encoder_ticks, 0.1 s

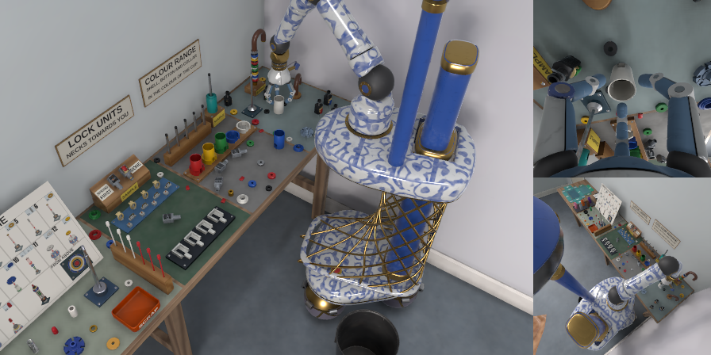R joints 28 46 0 108 -1 27 -146, 453 -208 69, 0 0 -100, -49 87 0, 53, tips 0 -35 147, 30 18 146, -30 17 146. Torso joints 584. Base. Camera -87 1408 1376, 24 -65 -72, -94 -34 0
2370,2569,2054,3271,2040,2353,382,53,0,-35,147,30,18,146,-30,17,146,584,0,0,2048

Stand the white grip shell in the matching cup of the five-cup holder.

2362,2582,2043,3269,2057,2340,368,54,0,-35,147,30,18,146,-30,17,146,583,0,0,2048
